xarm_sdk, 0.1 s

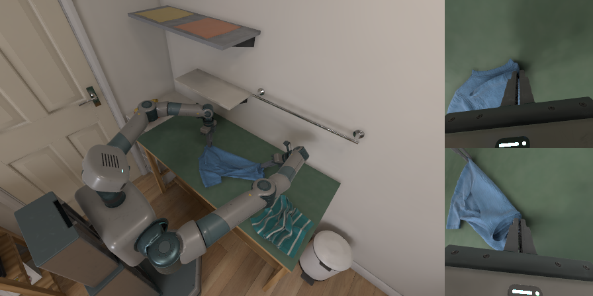R 788 -196 30, -15 62 -77, 71 -47 -52, 3. L 694 175 27, -8 -11 -99, 97 24 -10, 5. Base. Camera 44 -499 995, 52 45 -73, 67 -75 2
right.set_servo_cartesian([788.4, -196.3, 30.1, -145.7, -21.8, 42.4])
right.set_gripper_position(22)
left.set_servo_cartesian([694.0, 175.3, 27.4, -174.0, 4.8, 104.3])
left.set_gripper_position(31)
base.move(0.0, 0.0, 0.0)

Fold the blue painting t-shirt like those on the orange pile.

right.set_servo_cartesian([788.0, -196.7, 29.8, -145.7, -21.7, 42.3])
right.set_gripper_position(7)
left.set_servo_cartesian([693.9, 175.4, 27.6, -174.0, 4.8, 104.3])
left.set_gripper_position(41)
